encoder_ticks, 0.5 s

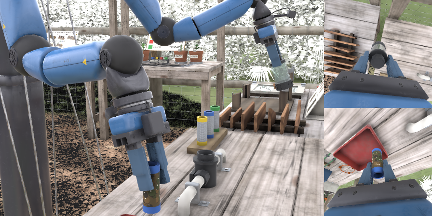R joints 17 16 84 1 -81 -1, 586 -370 126, 31 -9 -95, 28 96 0, 31. L joints 23 28 88 0 -97 165, 617 440 255, 31 13 -94, 14 -99 -9, 51. Torso joints 845. Base. Camera 913 -959 402, -45 87 -21, 89 46 -1
2243,2231,2999,2054,1131,2036,31,2308,2371,3050,2051,949,3920,51,845,0,0,2048

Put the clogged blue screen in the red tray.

2291,2258,2927,2049,1187,2048,18,2308,2371,3050,2051,949,3920,37,845,0,0,2048
